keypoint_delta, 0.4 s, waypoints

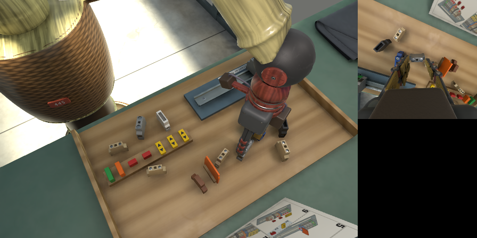R 136 558 259, 0 100 0, -60 1 -80, 48. Camera 644, -4 87 50, 100 5 0

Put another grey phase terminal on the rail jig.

R500510500487501483512501517
